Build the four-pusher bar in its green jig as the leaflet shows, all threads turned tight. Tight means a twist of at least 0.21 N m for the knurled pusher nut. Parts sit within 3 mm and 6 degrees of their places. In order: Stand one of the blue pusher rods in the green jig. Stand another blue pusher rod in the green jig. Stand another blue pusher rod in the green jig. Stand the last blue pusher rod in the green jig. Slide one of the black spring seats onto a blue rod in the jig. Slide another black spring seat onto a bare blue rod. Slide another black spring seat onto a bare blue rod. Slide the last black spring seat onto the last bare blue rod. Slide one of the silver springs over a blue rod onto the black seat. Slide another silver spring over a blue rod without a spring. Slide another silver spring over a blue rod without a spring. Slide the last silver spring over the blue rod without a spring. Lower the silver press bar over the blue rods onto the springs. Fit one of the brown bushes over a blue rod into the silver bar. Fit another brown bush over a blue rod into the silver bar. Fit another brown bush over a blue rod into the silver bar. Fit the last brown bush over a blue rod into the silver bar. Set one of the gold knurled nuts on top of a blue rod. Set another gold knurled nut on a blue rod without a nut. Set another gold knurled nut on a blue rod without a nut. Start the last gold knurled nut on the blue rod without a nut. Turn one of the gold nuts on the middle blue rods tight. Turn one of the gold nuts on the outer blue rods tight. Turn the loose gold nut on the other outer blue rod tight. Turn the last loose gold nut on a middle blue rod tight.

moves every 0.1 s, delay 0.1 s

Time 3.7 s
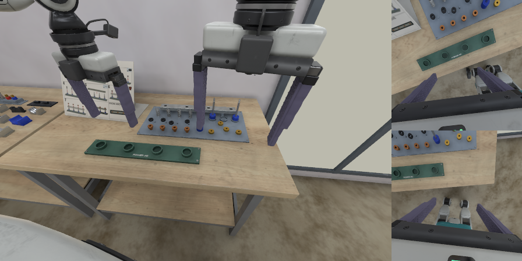C541 R516547307500600500595500468128e579498271 L437561336500600500595500468128e383495283 E519541

hold
R500497500 L500497500
R500490500e500491500 L500490500e500491500
R500483500e500482500 L500483500e500482500
R500480500e500479500 L500480500e500479500
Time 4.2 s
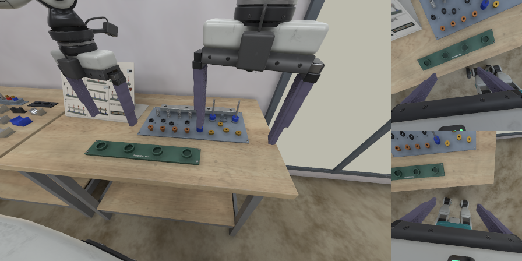C541 R516546307500600500595500468128e579497271 L437560336500600500595500468128e383494283 E519541

R500482500e501481500 L500482500e500481500
R500488500e501486500 L500488500e499486500
hold
L500500500
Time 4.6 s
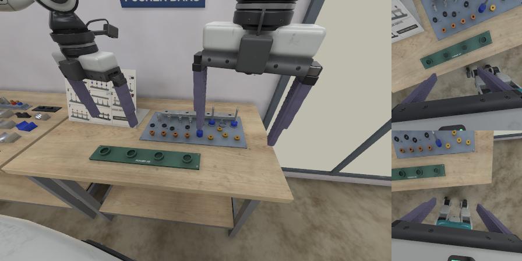C541 R516547307500600500595500468128e579498271 L437561336500600500595500468128e383495283 E519541

hold
hold
R500499500
B500500501
B500500507
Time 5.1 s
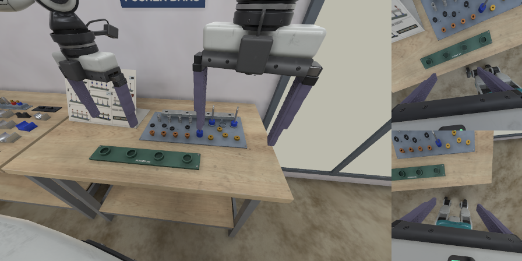C541 R516547307500600500595500468128e579497271 L437561336500600500595500468128e383495283 E519541

B500500516
B500500525
L499500500 B500500533
R499500500 L499500500 B500500542
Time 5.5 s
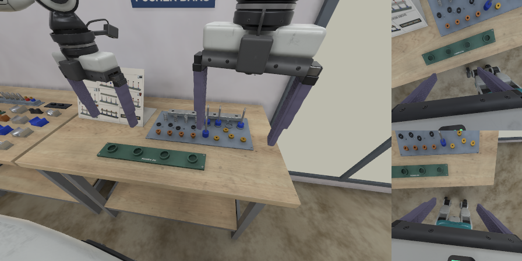C541 R516547307500600500595500468128e579497271 L437561336500600500595500468128e383495283 E519541

L499500499 B500500550
B500500556
L499500500 B500500562
B500500568
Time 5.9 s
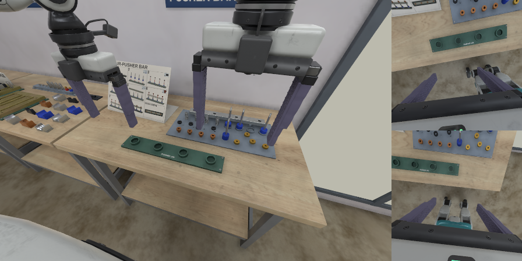C541 R515547307500600500595500468128e579497271 L436561336501600500595499468128e383495283 E519541

B500500572
R499500500 B500500576
B500500578
L499500499 B500500580
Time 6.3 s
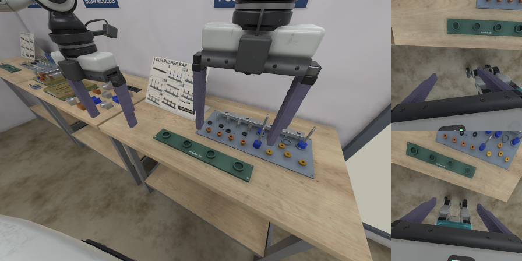C541 R515547307500600500595500468128e579497271 L436561336501600500595499468128e383495283 E519541

B500500580
B500500579
B500500577
B500500575
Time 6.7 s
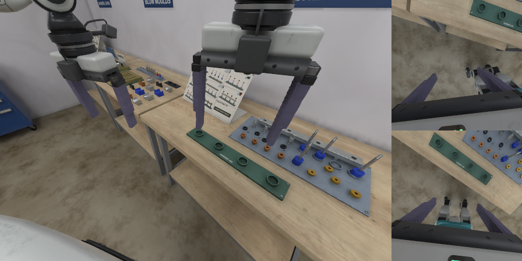C541 R515547307500600500595500468128e579497271 L436561336501600500595499468128e383495283 E519541

B500500571
B500500566
L501499500 B500500560
B500500554
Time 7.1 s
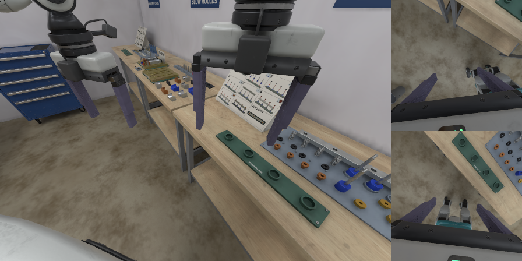C541 R515547307500600500595500468128e579497271 L436561336501600500595499468128e383495283 E519541

B500500547
B500500539
R501500500 B500500530
L501500501 B500500521
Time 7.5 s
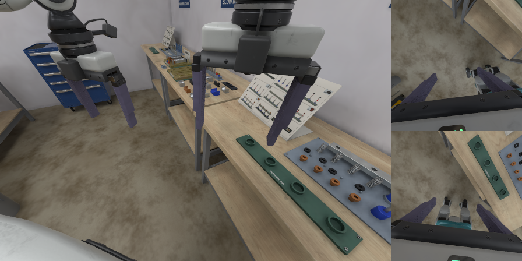C541 R515547307500600500595500468128e579497271 L436561336501600500595499468128e383495283 E519541

B500500513
R501500500 L501500500 B502500505
L501500500 B509500500
B522500499
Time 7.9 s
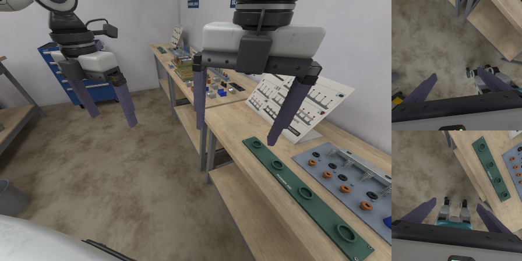C541 R516547307500600500595500468128e579498272 L437560336501600500595500468128e383495284 E519541

B536500500
B547500500
B555500500
B559500500
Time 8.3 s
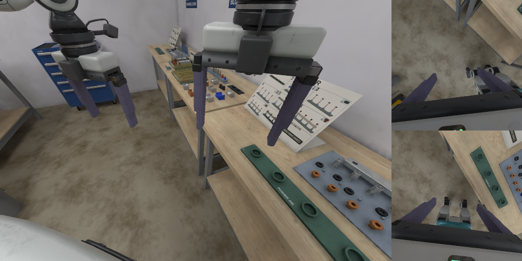C541 R516547307500600500595500468128e579497271 L437561336501600500595500468128e383495283 E519541

B560500499
R500500500 B558500499
B552500500
B542500500
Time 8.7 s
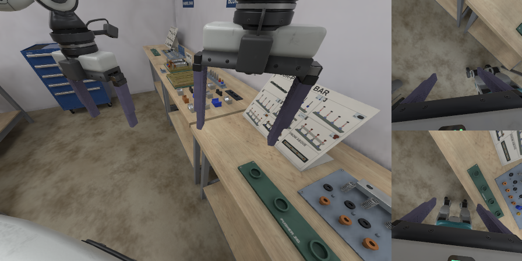C541 R516547307500600500595500468128e579497270 L437561336500600500595500468128e383494283 E519541

B530500500
B517500500
B506500498
B500500488
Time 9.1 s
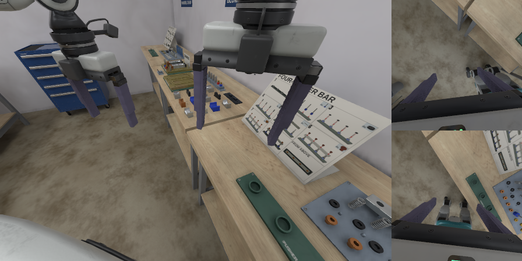C541 R516547307500600500595500468128e579497271 L437561336500600500595500468128e383494283 E519541

B498500473
B499500458
R502500501 L502500501 B501500446
R502500500 B501500438
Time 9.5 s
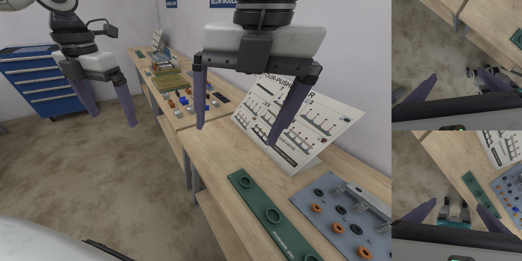C541 R516547307500600500595500468128e579497271 L437561336500600500595500468128e384494283 E519541

B501500432
L501500500 B500500431
B500500433
B500500440
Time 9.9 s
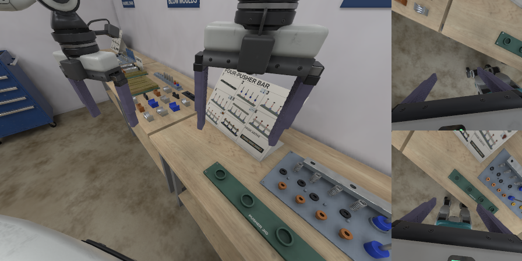C541 R516547307500600500595500468128e579497271 L437561336500600500595500468128e384494283 E519541

B500500449
L499500499 B500500462
R499500500 B500500476
L498500500
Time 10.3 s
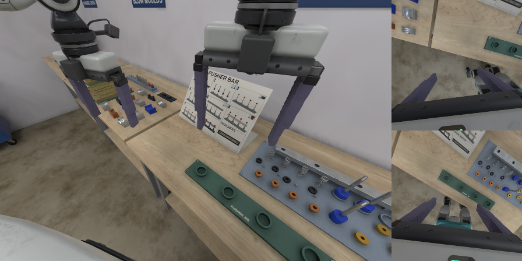C541 R516547307500600500595500468128e579497271 L437561336500600500595500468128e383494283 E519541

L498500500
R499500500
hold
hold
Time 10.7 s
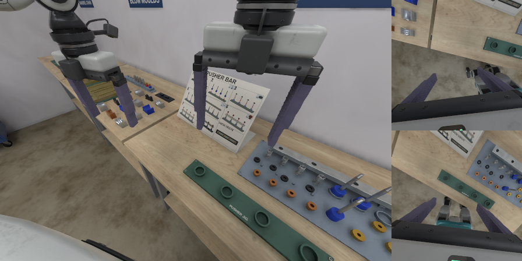C541 R516547307500600500595500468128e579497271 L437561336500600500595500468128e383495283 E519541

E497501
E479505
E449511
E417518
E393523
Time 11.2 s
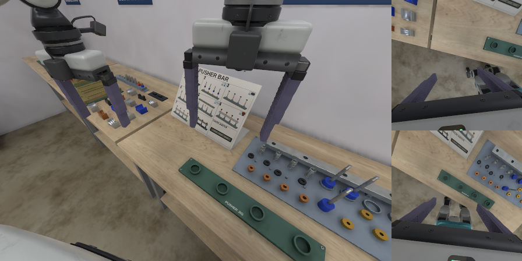C543 R506546309500600500598500480128e574497281 L424560328500600500598500480128e378494269 E512543

E386525
E398523
E427516
hold
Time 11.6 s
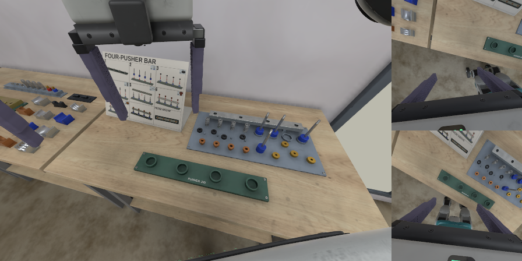C549 R472545307500600500597500526128e544495312 L390559287500600500596500526128e375493213 E485549

hold
hold
hold
hold
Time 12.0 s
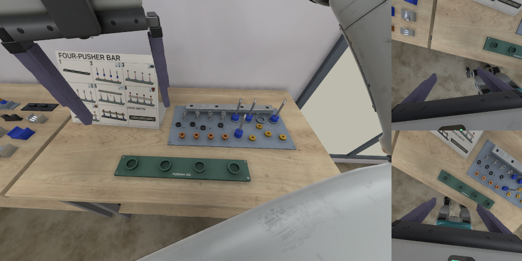C550 R465544304500600500594500535128e537495316 L385558277500600500594500535128e378492202 E480550

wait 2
R507502506500502500460 L485500497
R516504514500504500460 L469500493
R526510524500507500460 L462500492
R535516531500510500500 L463500493
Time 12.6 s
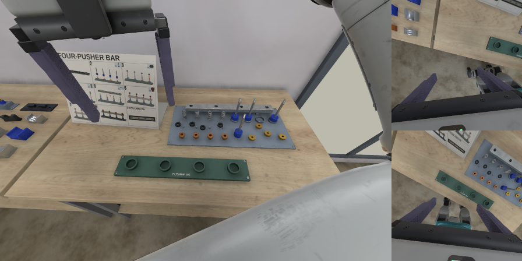C550 R470546309500600500595500531121e544497319 L377558275501600500594499535128e376496199 E480550

R540520535500511500460 L472500495
R542522537500511500460e543514507 L481500496
R543523537500511499460 L490500497
R543523537500512499460 L497500499
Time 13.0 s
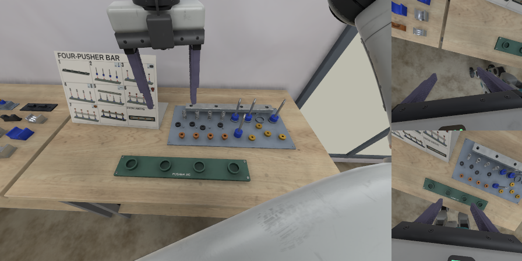C550 R487555324499600500599501515087e564504323 L366558272501600500594499535128e374499198 E480550

R543524538500512499464
R543524538500512500500
R543524538500512500500
R543523538500511499500e529514494
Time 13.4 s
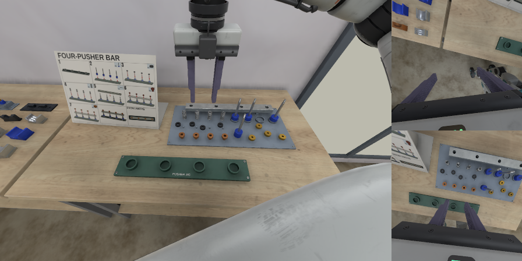C550 R506566341499600500600501496041e580513322 L365558272501600500594499535128e375499198 E480550

R543523538500511499500e526513493
R543524538501512500500e523513493
R542524538501512500500
R541522536501511499500
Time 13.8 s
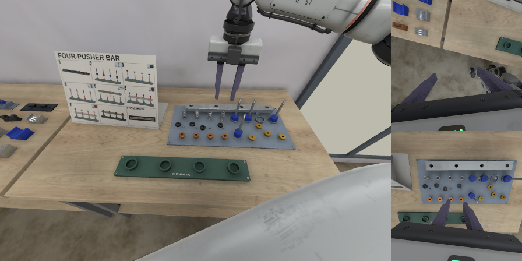C550 R525576358499600499598501478040e590519320 L365558272500600500594499535128e375499198 E480550

R536520531501510499500
R529516526500508500500
R521511519500505500500
R513507512501504499500
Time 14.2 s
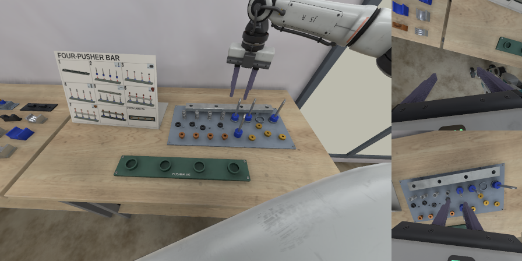C550 R540584371499600499594500465040e593523319 L365558272500600500594500535128e375499198 E480550

R506503506
hold
R500500500
hold
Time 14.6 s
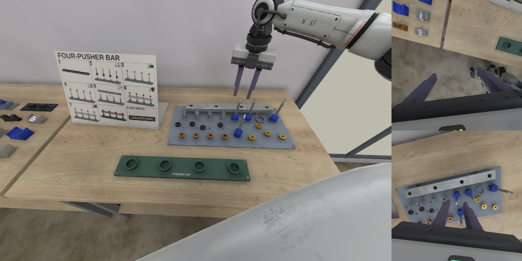C550 R543586374500600500593500463040e593524319 L365558272500600500594500535128e375499198 E480550

hold
R499512500
R499524499
R499530499
R500529500
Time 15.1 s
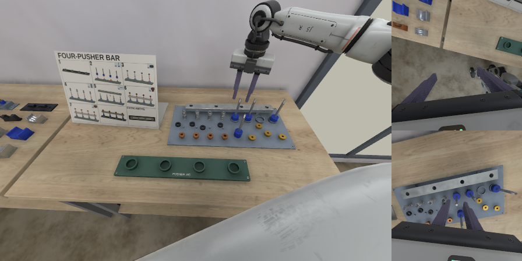C550 R542593373500600500593500463040e594527319 L365558272500600500594500535128e375499198 E480550

R500524500
R500516500
R499508500
hold
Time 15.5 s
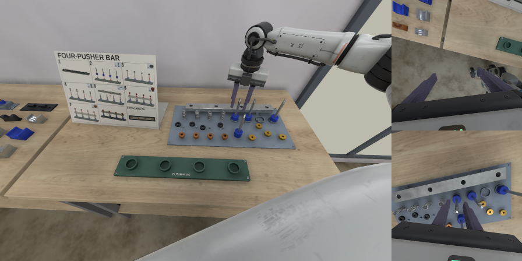C550 R542602373500600500593500463040e594530319 L365558272500600500594500535128e375499198 E480550

hold
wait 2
R501499500500500501460
hold
R500500500500500500500
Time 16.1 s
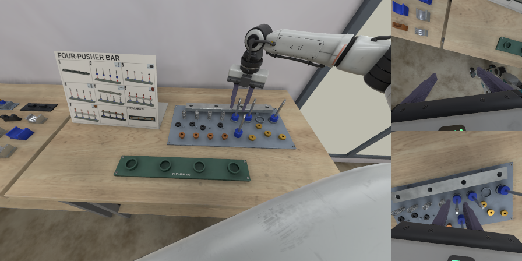C550 R542602373500600500593500463040e594530319 L365558272500600500594500535128e375499198 E480550

hold
hold
hold
R500498500e499494500
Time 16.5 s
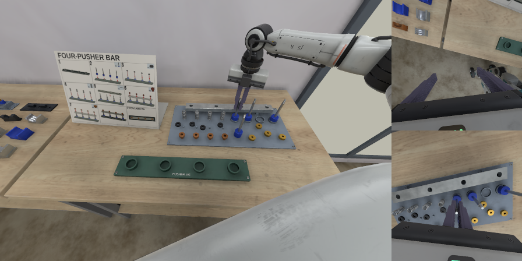C550 R542602373500600500593500463009e594530319 L365558272500600500594500535128e375499198 E480550

R499485499e499491500
R496471498
R487465492
R477467487
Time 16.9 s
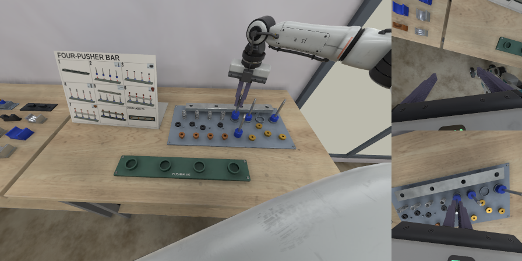C550 R541594373500600500593500463009e593525319 L365558272500600500594500535128e375499198 E480550

R466475481
R458486476
R453495473
R451501472e475494510
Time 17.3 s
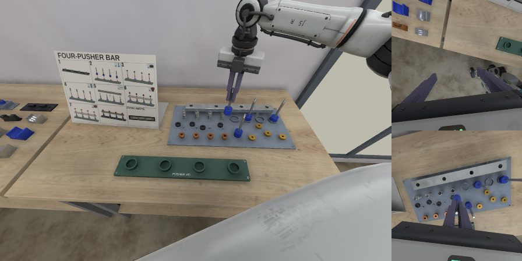C550 R525584363500600500593500463009e586522322 L365558272500600500594500535128e375499198 E480550

R449504471e471493510
R449505471
R449507471
R449507471
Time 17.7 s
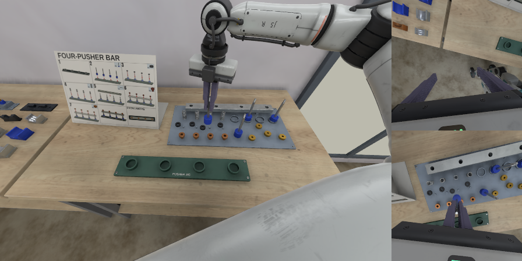C550 R503586350500600500593500463009e571520327 L365558272500600500594500535128e375499198 E480550

R449506471
R449506471
R449506471e454499501
R449506471e453497497
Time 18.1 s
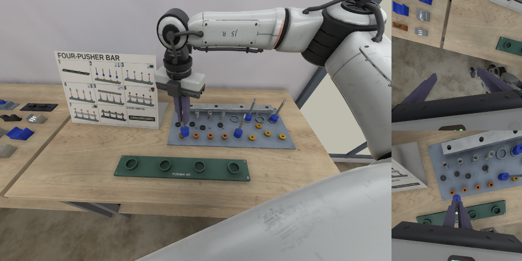C550 R480589337500600500593500463009e552520328 L365558272500600500594500535128e375499198 E480550

R449506471
R449506471
R450506472
R453506473
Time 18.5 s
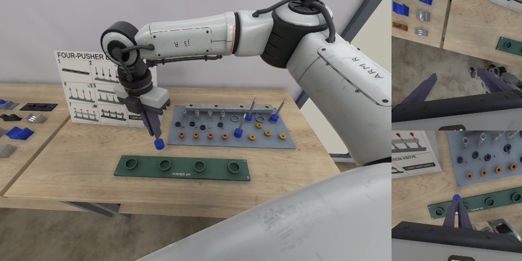C550 R457592324500600500593500463009e529520324 L365558272500600500594500535128e375498198 E480550

R459505476
R466504481
R476502487
R485501492
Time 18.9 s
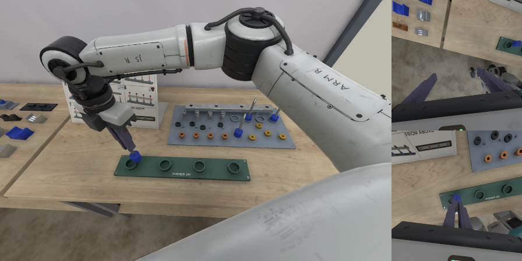C550 R441594314500600500593500463009e515523317 L365558272500600500594500535128e375498198 E480550

R493501496
hold
hold
hold
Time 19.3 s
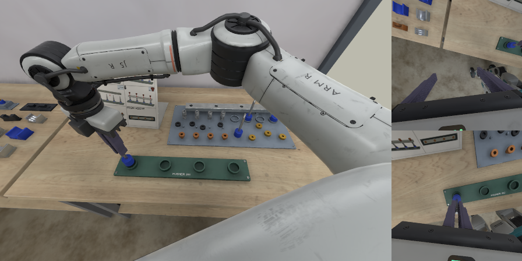C550 R438594313500600500593500463009e513523316 L365558272500600500594500535128e375498198 E480550

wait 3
R500501501
R500504501
R500507501
R500509500
R500509500
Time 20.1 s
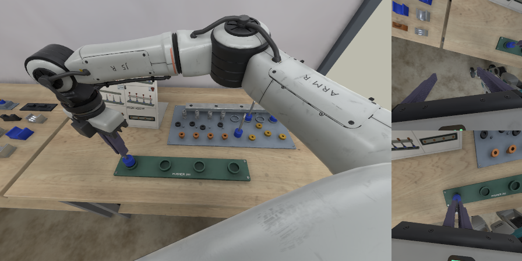C550 R438597313500600500593500463009e513524316 L365558272500600500594500535128e375499198 E480550

R500509500
R500507500
R500504500
R500502500
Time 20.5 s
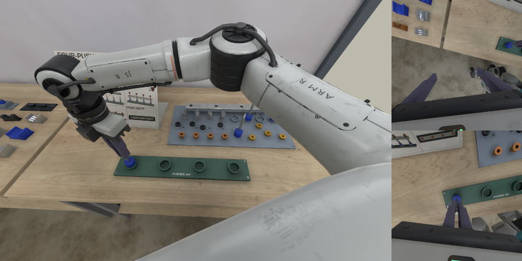C550 R438600313500600500593500463009e513526316 L365558272500600500594500535128e375499198 E480550

hold
hold
R500500500500500500531
hold
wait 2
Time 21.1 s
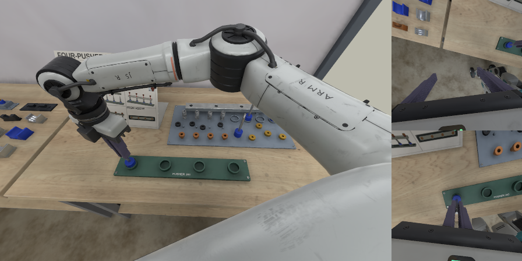C550 R438601313500600500593500463028e513526317 L365558272500600500594500535128e375499198 E480550

hold
hold
R502497505
R506493514
